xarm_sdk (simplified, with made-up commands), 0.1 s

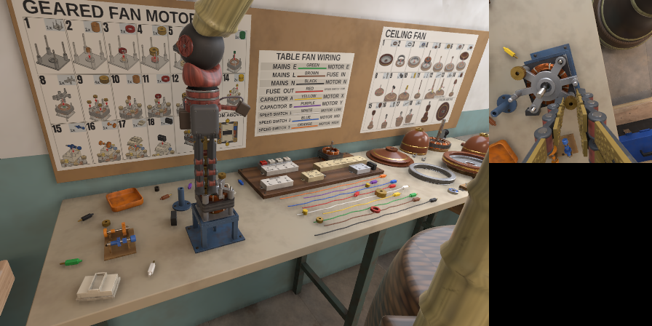R 353 449 174, 0 0 -100, -98 -22 0, 18. Camera -174 368 459, 91 -1 -41, 1 -100 4
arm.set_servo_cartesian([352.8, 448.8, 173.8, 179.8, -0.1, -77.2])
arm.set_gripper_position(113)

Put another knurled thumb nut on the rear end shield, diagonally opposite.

arm.set_servo_cartesian([352.4, 448.3, 173.9, 179.7, -0.2, -104.2])
arm.set_gripper_position(0)
